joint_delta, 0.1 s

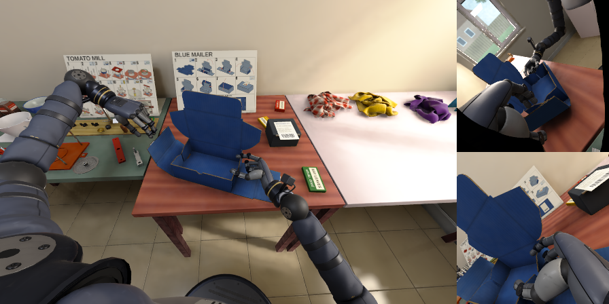R joints 13 16 -40 108 35 -24 69, 487 94 66, 4 99 -16, 100 -4 4, 35, tips 25 14 123, 19 82 126, 6 45 62, -10 42 56, -22 41 51. L joints 44 64 -20 71 119 -106 -84, 474 426 144, 6 -29 -96, 3 96 -29, 50, tips 14 -14 125, 23 -79 125, 6 -79 125, -10 -41 63, -22 -39 57. Torso joints 611. Base. Camera 124 22 523, 66 19 -73, 28 -96 0

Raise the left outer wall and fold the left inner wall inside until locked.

R499500496489501498498485t491503500i497496499m500500500r500499500l500500500 L567479441415495450484499t500500500i500501500m500500500r500500502l500500501 T499 B500500500
